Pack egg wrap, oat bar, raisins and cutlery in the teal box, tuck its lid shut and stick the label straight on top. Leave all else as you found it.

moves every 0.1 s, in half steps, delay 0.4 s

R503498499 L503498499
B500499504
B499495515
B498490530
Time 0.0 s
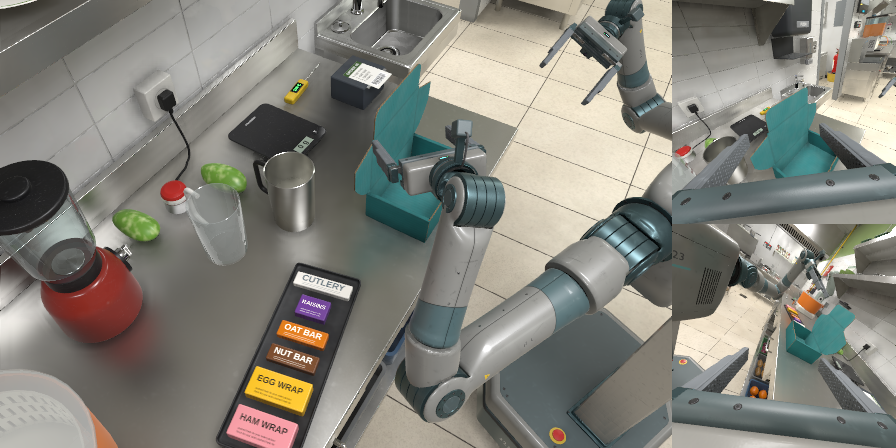C553 R638705513435529430426458552128e724758548 L533669427480540589597496523128e539718329

B497485544
B497480556
B497477566
B497475574
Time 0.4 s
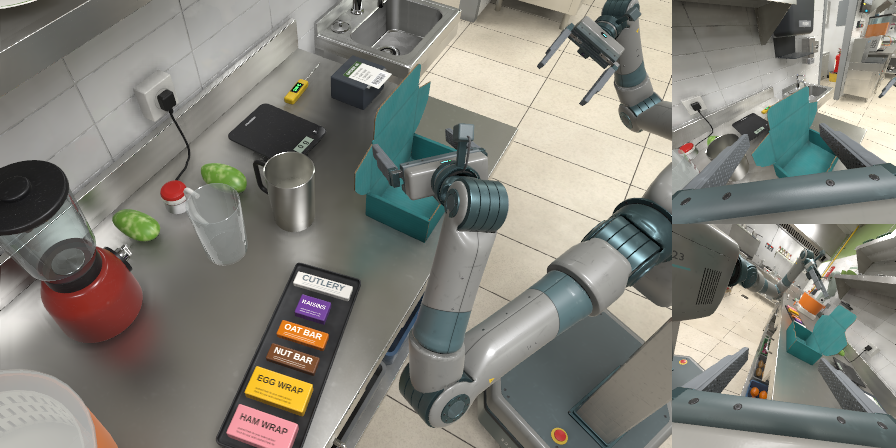C553 R635706511438529427423458549128e720758550 L534670421477540589596496527128e544718324

B497474577
B497474577
B497475573
B497477567
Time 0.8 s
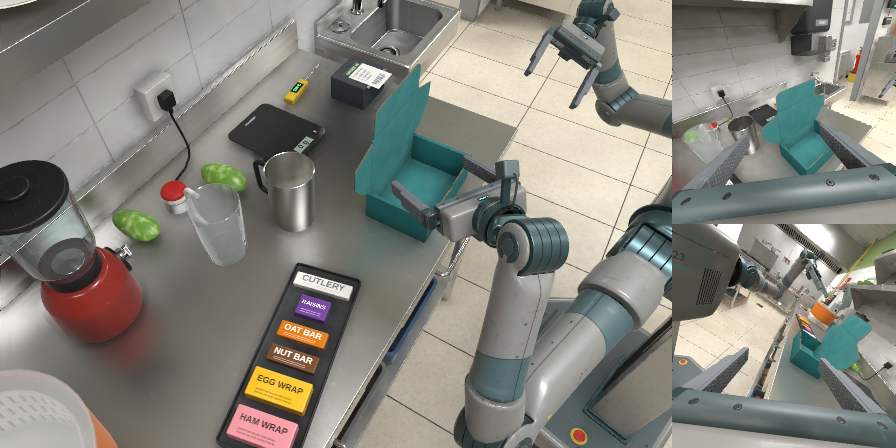C553 R627705505450529419417458536128e707758556 L541669401464540584591496541128e561718309

B497480557
B498485546
B499490531
B499495516
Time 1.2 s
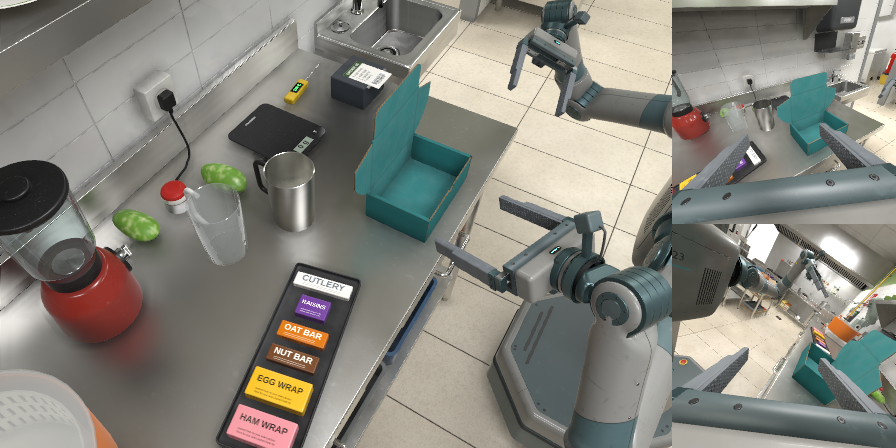C553 R615705494470529409411458516128e679758562 L556669372445540573579496562128e602718286

hold
hold
hold
hold
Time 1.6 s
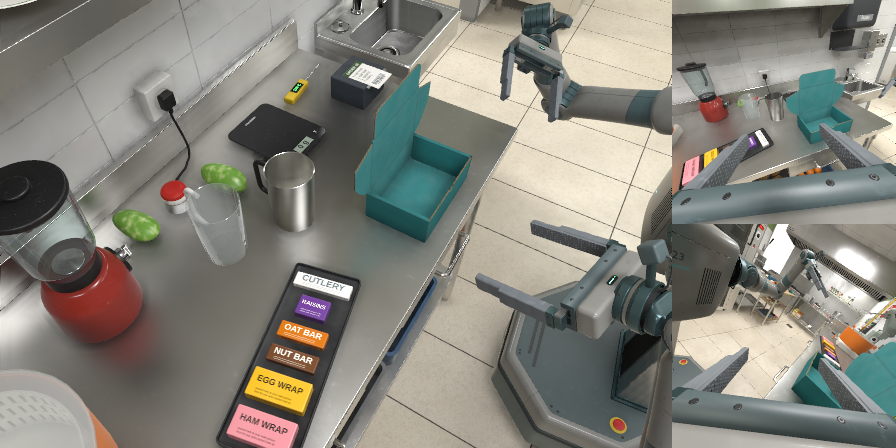C553 R611705489479529407410458507128e667758563 L564669362438540567572496569128e618718281

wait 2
Le492502505
hold
Le482508510
Le478510512
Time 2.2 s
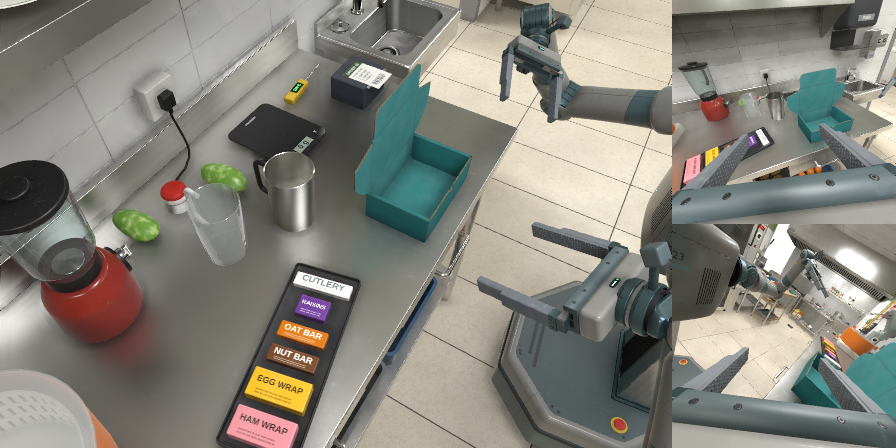C553 R611705489479529407410458507128e668758563 L564669362438540567572496569128e619718281

Le474510515
Le473508517
Le473510517
Le472508518
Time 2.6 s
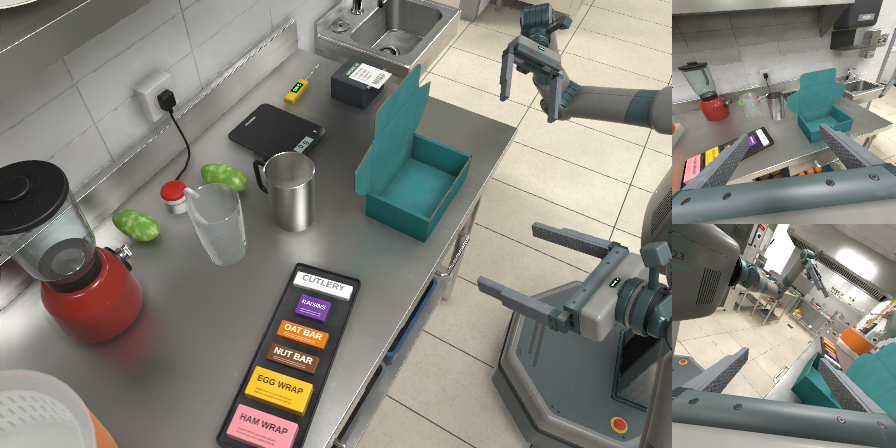C553 R611705489479529407410458507128e668758563 L564669362438540567572496569128e617718281

Le472510518
Le468510522
hold
hold
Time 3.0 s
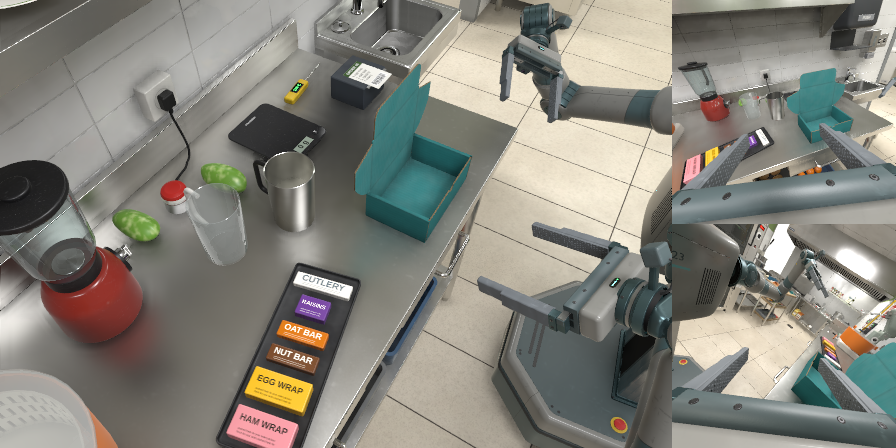C553 R611705489479529407410458507128e668758563 L564669362438540567572496569128e612720285

hold
hold
hold
hold
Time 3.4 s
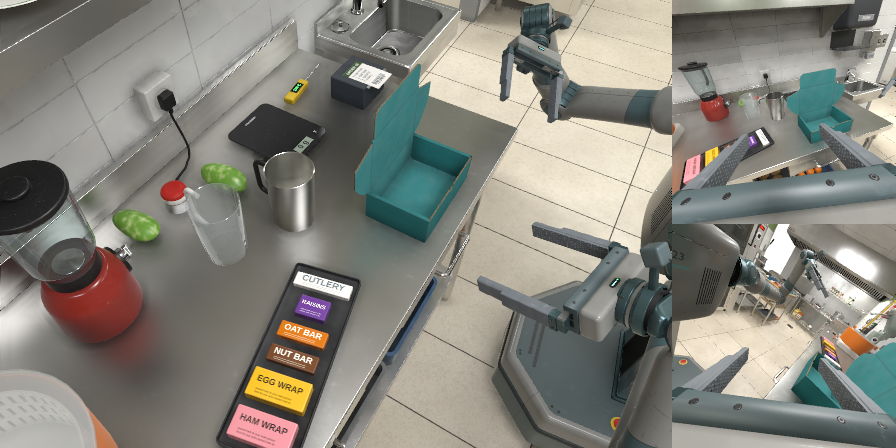C553 R611705489479529407410458507128e668758563 L564669362438540567572496569128e608721287

R498496503499506497497 L484508495498496499497
R494494506499514494491 L463520487498494499490
R489490510499526490500 L432538477497488498500
R485488512498534487494 L408552470498486496493
R482486515498540485500 L391560463496482495500
R482486515496544483494 L384564459496480495493
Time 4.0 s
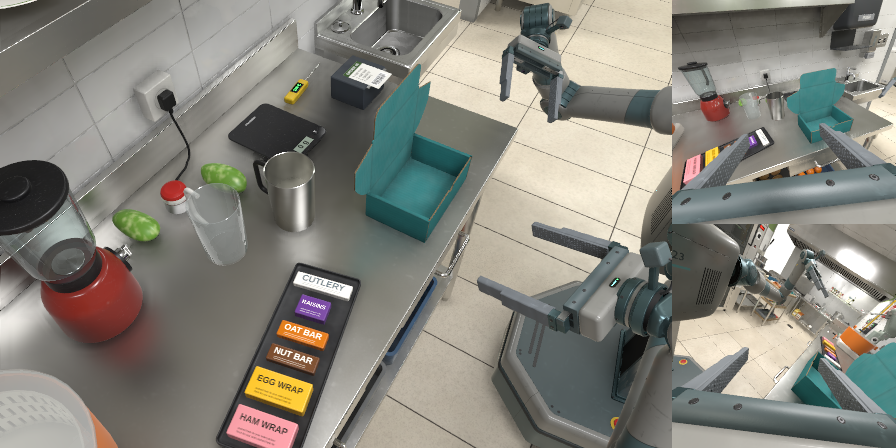C553 R611705489478529407409459508119e668758563 L563670361437541567572496570118e608722288

R481486516496544483500 L381566457495480497500
R482486517496544483494 L381566457495480497493
R481486519496544483500 L381566457493480496500
R481486519496544483494 L381566457493478496493
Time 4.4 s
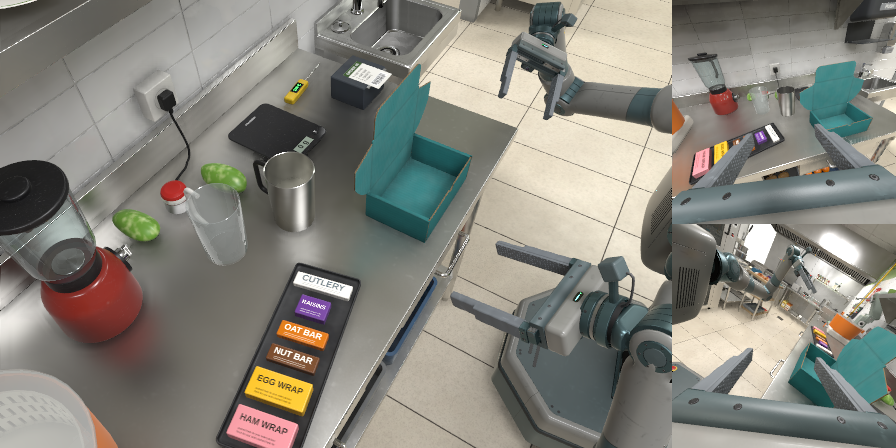C553 R608704491463531412410465525107e673755568 L548678356434543561566496575104e606730290

R481486519496546483500 L381566457493478496500e495514509
R483486520496546483494 L381566457495478497493
R483486520496546483500 L381566457495480497500
R485488521497544482494 L381564457495480497493
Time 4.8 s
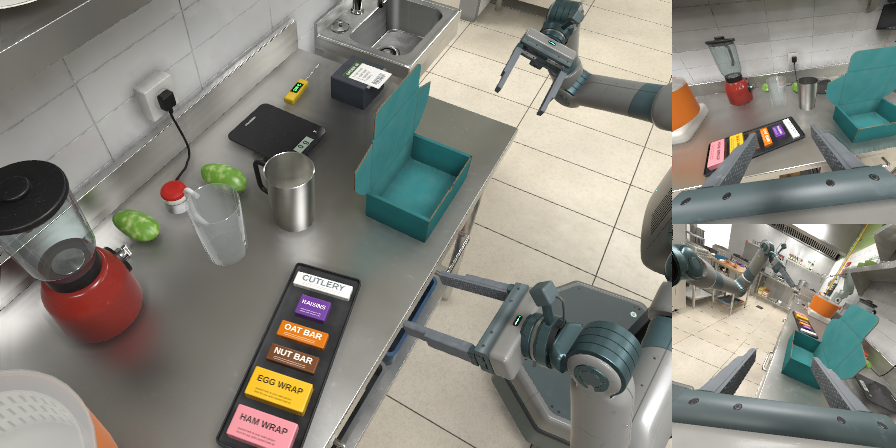C553 R605702493448533421415474545101e676752571 L531688350429546554559496581097e606734292

R485488521497544482500 L381564457495480497500
R485488521497544482494 L381562457495478497493
R485488521497544482500 L382564458495478497500e468492522
R487488520496544483494 L387562459495480497497e462498531
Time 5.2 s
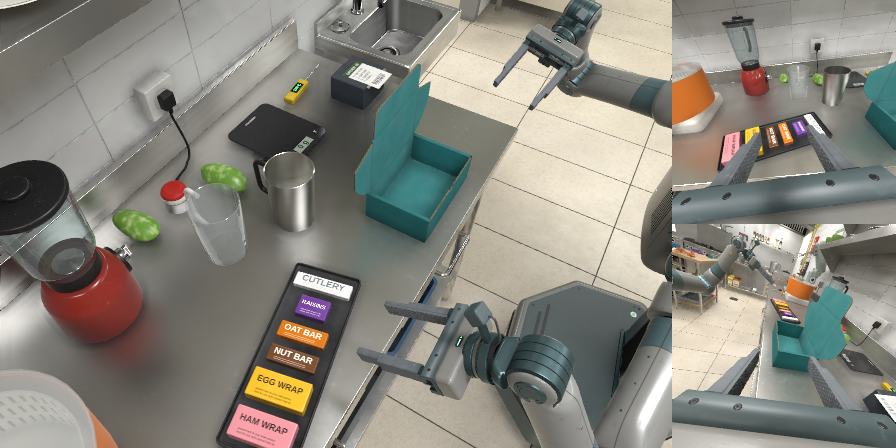C553 R601700496431538438429484568083e677743576 L509701343425550543549497587076e605735293

R487488520498544485500 L406564466497484498500e465512535
R489488521498544485495 L430564473497486501500
R489486521499544483500 L458558484
R491486523497544482496e456420492 L479546492499494502500
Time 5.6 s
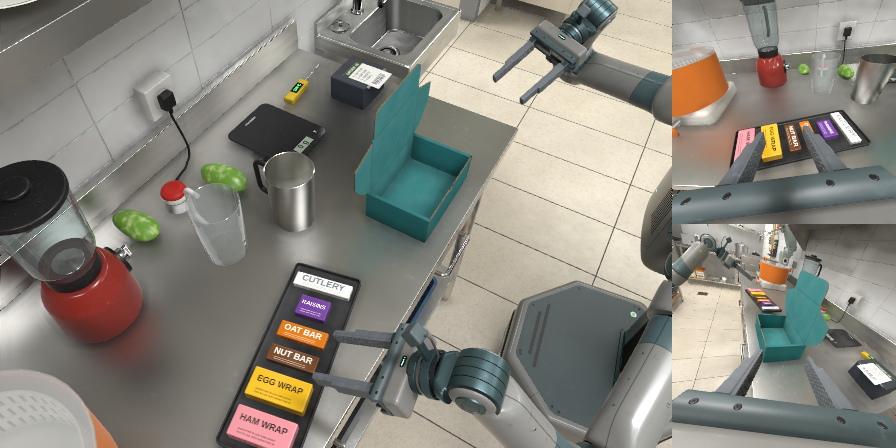C553 R598698499423545455447491584071e672732577 L489712336422554533539499592066e601733296

R493488519498540485500e472412497 L495526497
R494490517498534487500e487414502
R498492515499526490500e499430506 L503502502
R498494511499520494500e502444504
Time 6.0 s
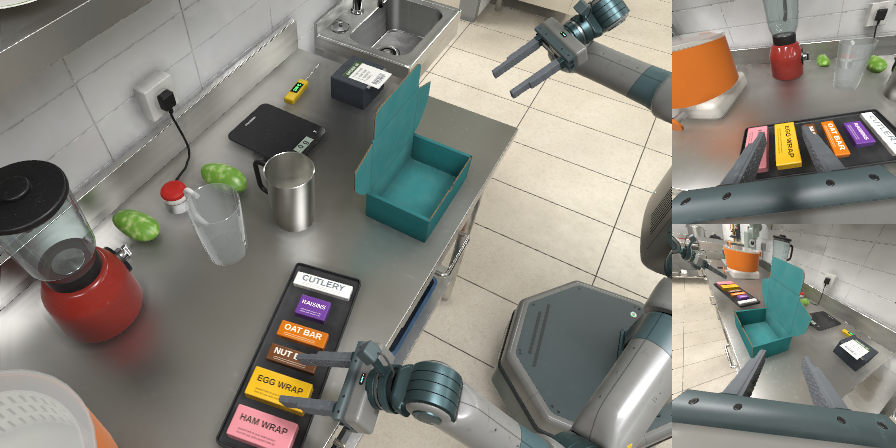C553 R596697503419552474468497595062e665721576 L478723332421555527532500595066e598737299

R500496507
R502498504499506497497
R503498502498500499497
hold
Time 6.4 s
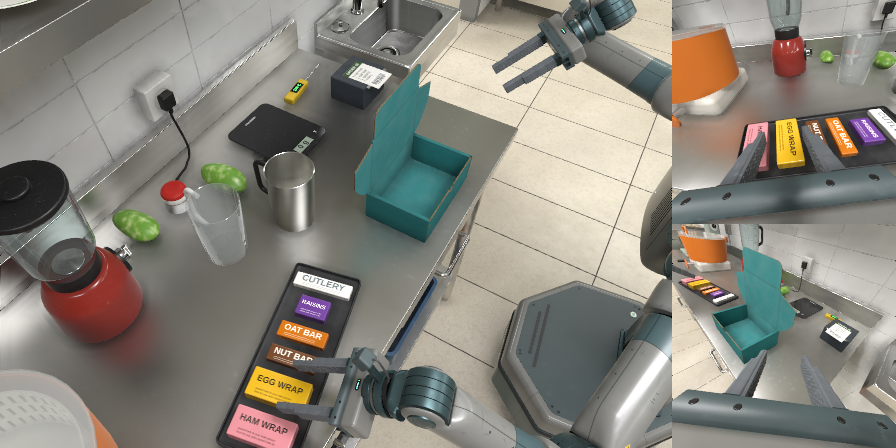C553 R594695505419558489486499599062e663708577 L477725332420554527532500595066e599738299

R502498501500500500500
hold
R503498499
hold
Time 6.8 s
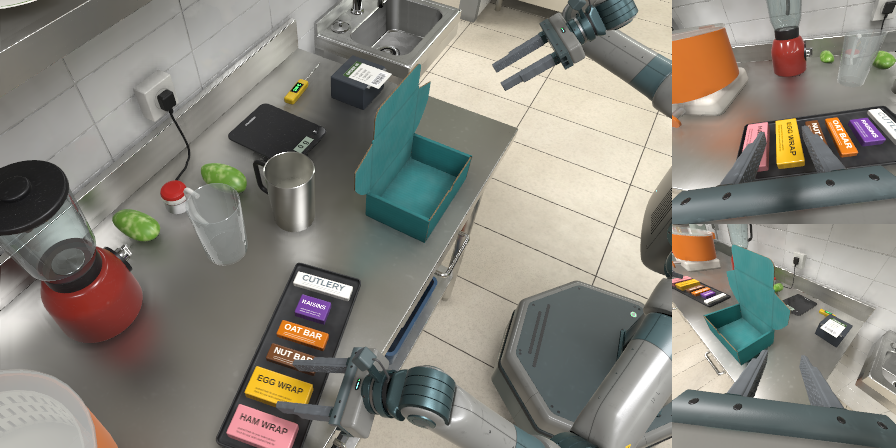C553 R594695506420559492490500599059e664706577 L477725332420554527532500595066e599738299

hold
hold
hold
hold
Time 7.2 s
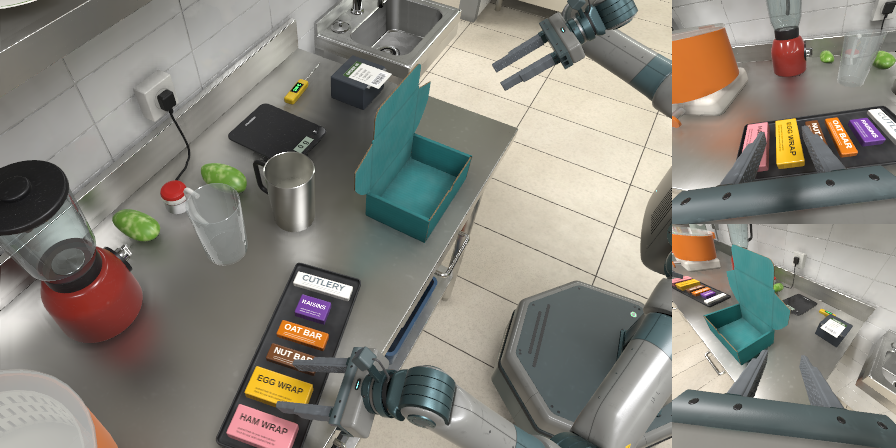C553 R594695506420559492490500600059e663706577 L477725332420554527532500595066e599738299

R506498501 L504494500
hold
L506492501
hold
L504496500
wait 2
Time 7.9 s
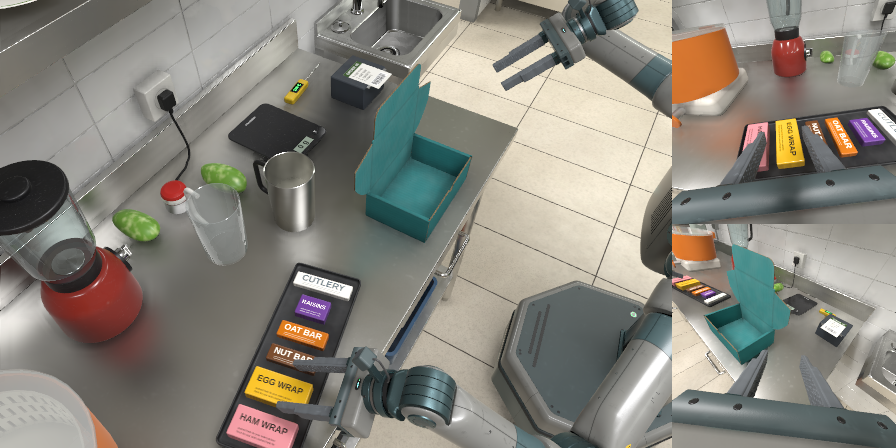C553 R594695506420559492490500600059e664706577 L477725332420554527532500595066e599737299

L489512507
L476526513498500499500
L462544519
L459550522
L468552518
L481548512
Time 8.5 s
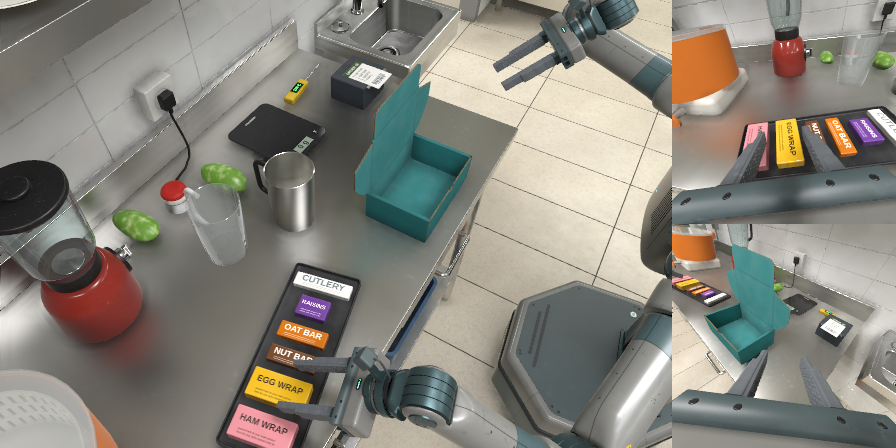C553 R594695506420559492490500600059e664706577 L477725332420554527532500595066e599737299

L492542505
L499534502
L502522501
hold
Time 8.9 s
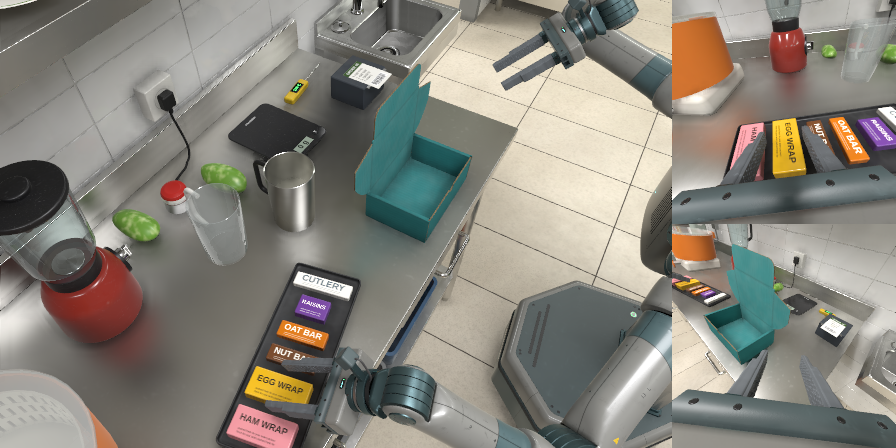C553 R594695506420559492490500600059e664706577 L470734335421555526532500595066e596741304

hold
L503496502500502500497
hold
L503496499500500500497
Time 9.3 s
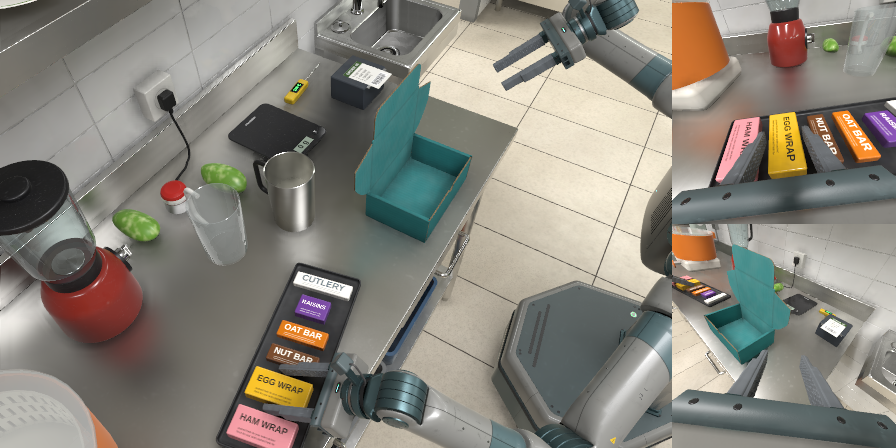C553 R594695506420559492490500600059e664706577 L469740335421555526532500595066e597743304

L503496499
L503496499500500500497
hold
L502496501500500500497
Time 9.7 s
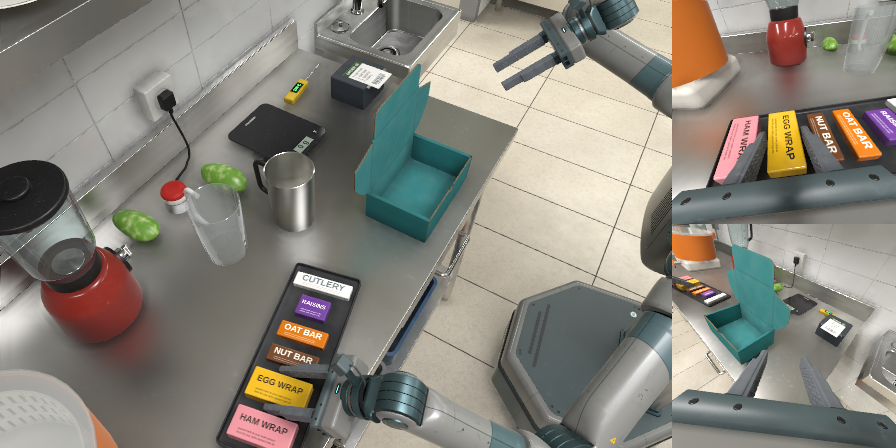C553 R594695506420559492490500600059e664706577 L470740336421555527532500595060e597743304

hold
L502496501500500500497
hold
hold
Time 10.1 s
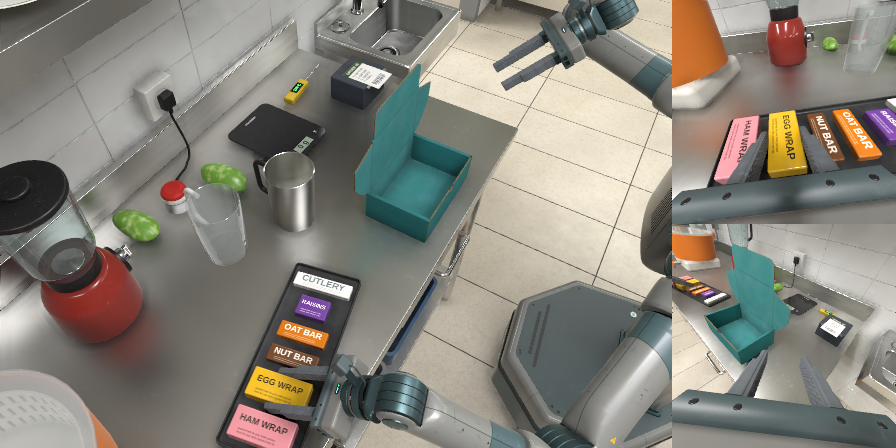C553 R594695506420559492490500600059e664706577 L470740335421555527532500595055e597743304

hold
L505476503
L509454508e486488508
L522432530
L540424557498502499500
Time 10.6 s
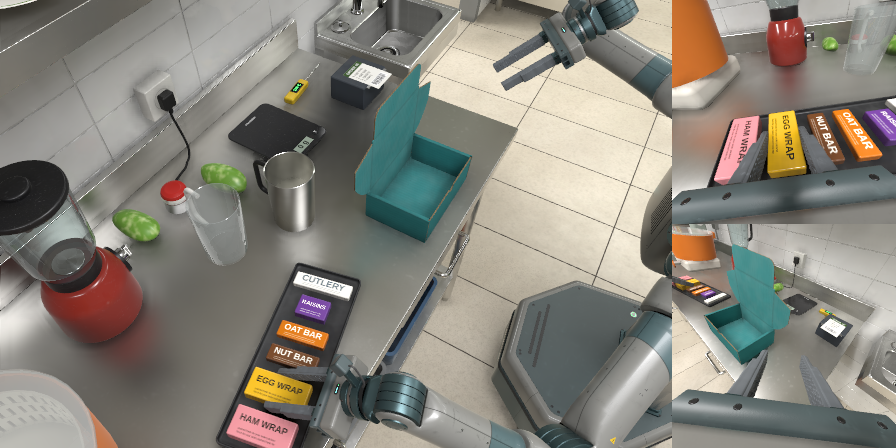C553 R594695506420559492490500600059e664706577 L469740335421555527532500595054e596743305

L557434587498504499500
L570448604498506496500
L577464615498508496500
L578468618498508496500e483504520
